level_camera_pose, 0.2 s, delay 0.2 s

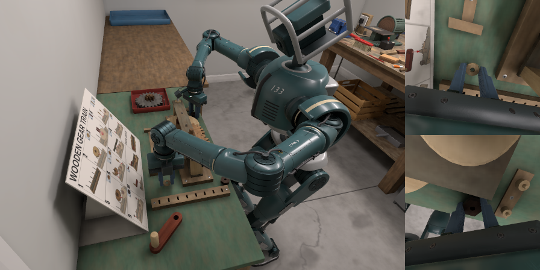R -10 680 990, 1 100 0, -71 0 71, 29. L -93 662 559, -1 100 0, 97 1 26, 25. Base. Camera 694, 3 63 77, 100 -4 0
R498670497501600500429500571029 L477665390499600500597501526025 B500500500

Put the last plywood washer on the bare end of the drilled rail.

R498670497500600500429500571018 L488644395499600500597500526014
